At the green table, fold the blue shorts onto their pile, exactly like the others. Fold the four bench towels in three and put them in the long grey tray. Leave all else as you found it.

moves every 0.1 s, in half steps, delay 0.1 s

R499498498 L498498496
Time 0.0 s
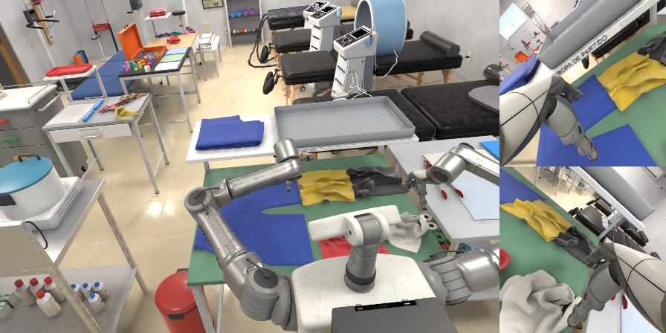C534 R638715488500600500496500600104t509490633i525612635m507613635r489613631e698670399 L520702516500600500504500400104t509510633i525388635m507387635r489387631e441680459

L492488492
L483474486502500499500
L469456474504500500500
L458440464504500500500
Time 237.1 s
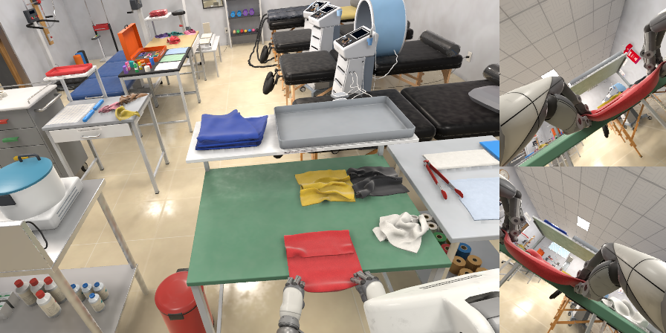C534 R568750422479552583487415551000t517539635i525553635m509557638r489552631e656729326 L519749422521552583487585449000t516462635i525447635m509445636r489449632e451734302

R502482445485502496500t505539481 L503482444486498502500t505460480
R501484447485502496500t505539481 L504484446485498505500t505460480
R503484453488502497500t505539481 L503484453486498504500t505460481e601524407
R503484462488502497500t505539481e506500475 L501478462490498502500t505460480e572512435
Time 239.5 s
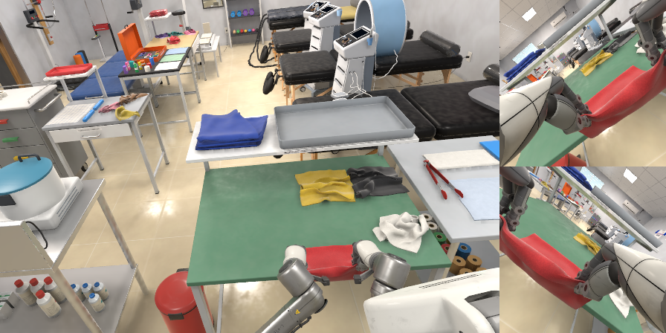C534 R567729426497596526490474596000t516538635i525553635m509557638r489552631e642724351 L519729426503597526490526404000t517461635i525446636m506446636r489449632e455726338

Rt505541480 Lt505461481
Rt505541480 Lt505461481
Rt505541480 Lt505461481
R500498500497502499500t505541480 L500498500t505461481
R499498507493502499500t505541480 L500498509496498500500t505461481
R499498518489502500500t505541480 L499498518489498500500t505461481
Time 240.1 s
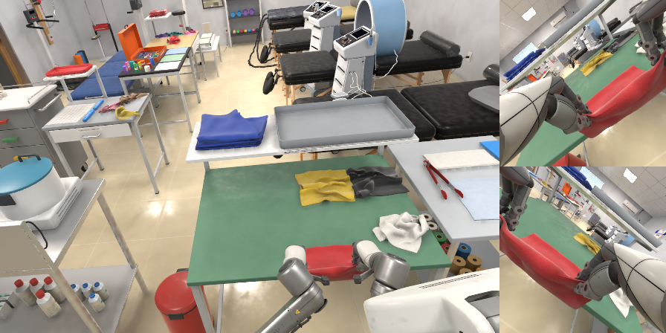C534 R567729427498597525490475596000t516538635i525553635m509557638r489552631e641724352 L519729427503597525490525404000t517461635i525446636m506446636r489449632e455725339

R501498526484502498500t505541480 L501500526483498501500t505461481
R503500531479502498500t505541480 L500500530479498503500t505461481
R499502533479502498500t505541480e484476542 L499502533479496503500t505461481
R500504530479504498500t505541480 L499502531479496503500t505461481
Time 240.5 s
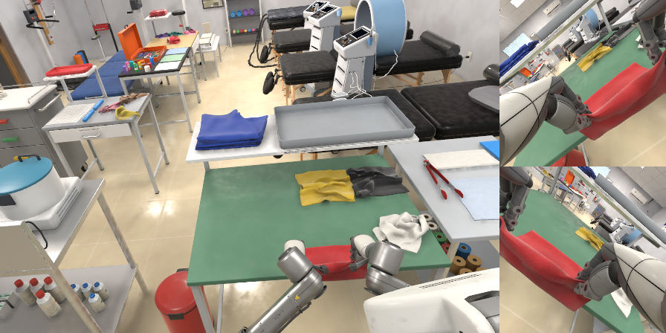C534 R568730432499599513492487599000t516538635i525553635m509557638r489552631e638720359 L519729432502599513491513401000t517461635i525446636m506446636r489449632e459721348

R501504528479504498500t505541480 L500502529481496502500t505461481
R501504528479502498500t505541480 L501504526481498502500t505461481
R501504526481502497500t505541480 L501506526479498503500t505461481
R501506526479504498500t505541480 L499506527478496501500t505461481
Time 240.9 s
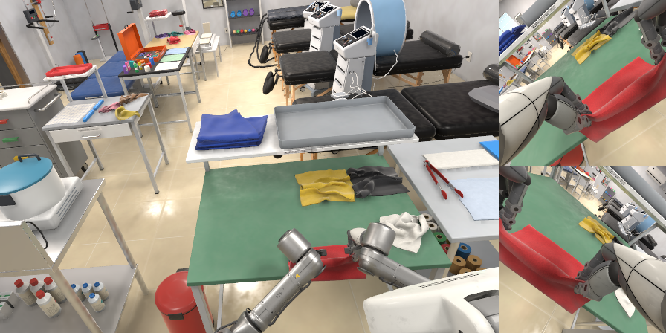C534 R568731438500600497494503600000t516538635i525553635m509557638r489552631e633716366 L519731438500600498493498400000t517461635i525446636m506446636r489449632e463717357

R500510524479504498500t505541480 L498510525480496500500t505461481
R502512523480504500500t505541480 L499512522480496500500t505461481
R501514522480502500500t505541480 L499514522481498502500t505461481
R503516521480502500500t505541480 L498518521481498502500t505461481
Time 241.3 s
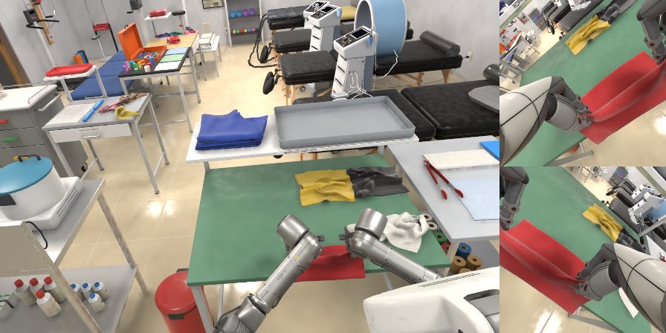C534 R568734443500598482496518598000t516538635i525553635m509557638r489552631e628712372 L519734443500598482496482402000t517461635i525446636m506446636r489449632e467712364

R503520521479504498500t505541480 L500522520480496500500t505461481
R502524519479504498500t505541480 L500522520480496500500t505461481
R501526517480502500500t505541480 L497526519481498502500t505461481
R502526514482502499500t505541480 L498524516481498502500t505461481
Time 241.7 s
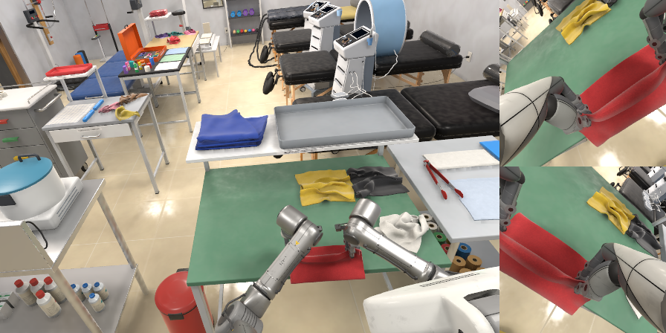C534 R568739447500594466499534594000t516538635i525553635m509557638r489552631e623708376 L519739447500594467498467406000t517461635i526446636m506446636r489449632e472708370

R503520512487502499500t505541480 L500520511485498500500t505461481
R501512508491502500500t505541480 L500512504491498500500t505461481
R501504502t505541480 L498504501t505461481
Rt505541480 Lt505461481
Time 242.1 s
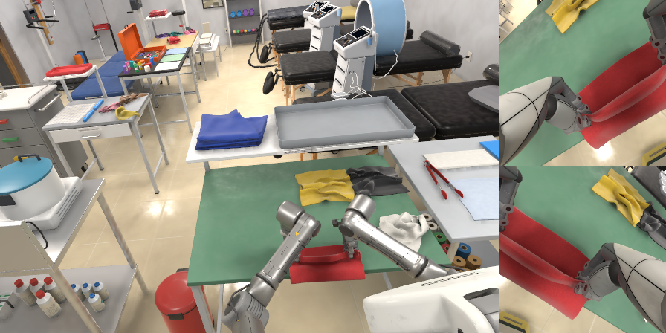C534 R568743449500590457500543590000t516538635i525553635m509557638r489552631e621706379 L519743449500590457500457410000t517461635i526446636m506446636r489449632e475705372

Rt505541480 Lt505461481
Rt505541480 Lt505461481
Rt505538482i495481491m496485492r500501500 Lt505463482i494520490m499511494r500499500
R500498500502500499500t502521491i499499499m498498496r499510501 L500498500501500502500t502480491i498504498m500499497r499491501
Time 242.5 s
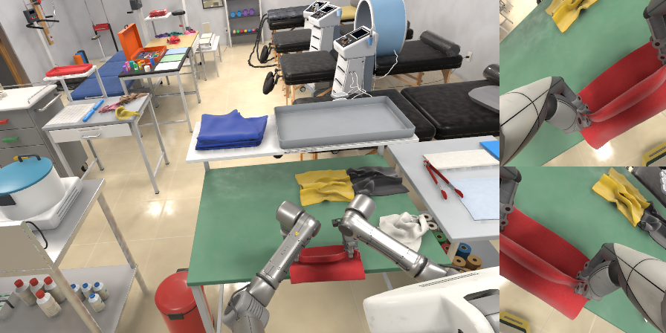C534 R568743449500591458500542591000t516538635i525553635m509557638r489552631e621706378 L519743449500591458500458409000t517461635i526446636m506446636r489449632e475706372

R501498502t499497498i501517502m498513499r500517501 L501498502t498505498i500484501m500489498r500480501
R501498502503500501500t497484499i501523500m499517499r500519500 L499498503503500501500t497518500i500478500m501478500r500478500
R500498504503500501500t496479501i499522499m498515499r500511499 L499498503t497521501i499480500m500479501
R500498504504500500500t498486501i499512499m499511499r500510499 L501498502504500498500t498513501i499488499r500490499
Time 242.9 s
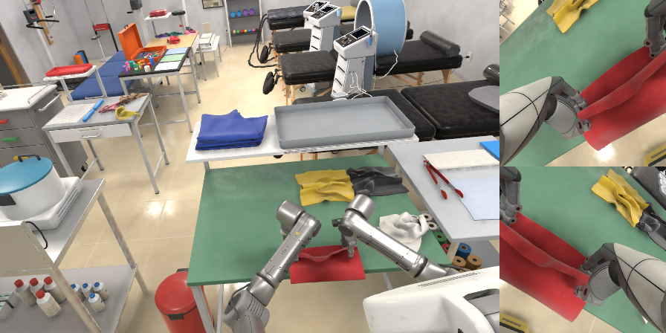C534 R568743450500591459500541591031t515527634i525575636m506573636r489572631e621706378 L518743450500591459500459409033t514474634i525425636m507425635r489426632e476705373

R499496503t499496500i500503499r500507500 L502496504504500498500m500496500
R499496503504500500500 L500498504504500500500t500499500i500499499
R500496504 L500498504t500499500m500501500
R500498504 L499498503503500501500
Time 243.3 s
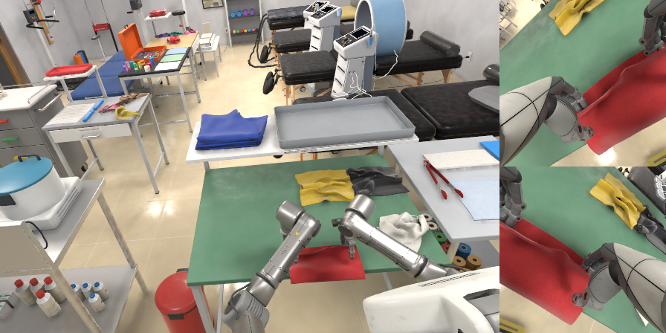C534 R568743452500592462500538592040t514522634i525578635m506579635r489579631e621706378 L519743452500592461500461408040t514477634i525421635m507421635r489421631e475705373

R499498503504500500500 L500496504504500500500
R499498503
R501498502 L501498502504500498500
R501496502502500499500 L501498502
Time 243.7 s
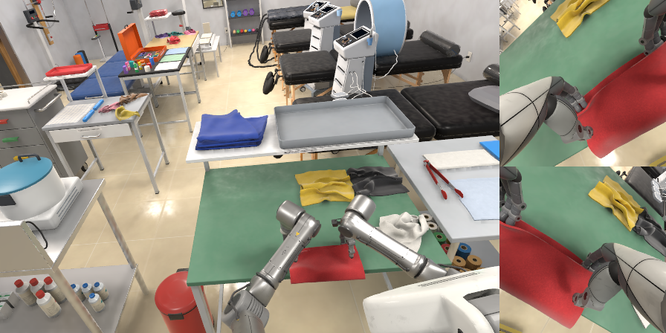C534 R568743453500593463500537593040t514522634i525578635m506579635r489579631e621706379 L519743453500593463500463407040t514477634i525421635m506421635r489420631e475705372

R500498500 L498498501503500501500
R500498500
L501498497500500500500
hold
hold
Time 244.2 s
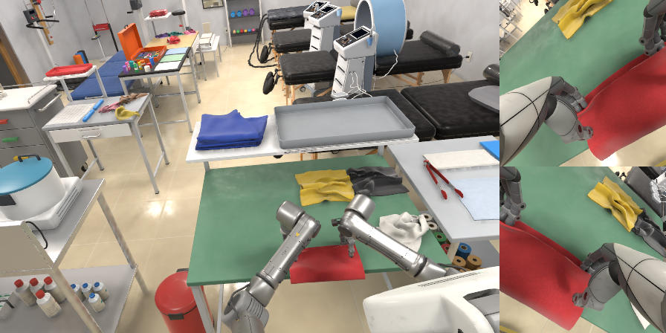C534 R568743453500593464500536593040t514522634i525578635m506579635r489579631e621706379 L519743453500593464500464407040t514477634i525421635m506421635r489420631e475705372

L500498500
R500496504503500501500 L500496504503500501500
R499494512504500500500 L499494512504500500500
R499492518509500500500 L499490518506500499500
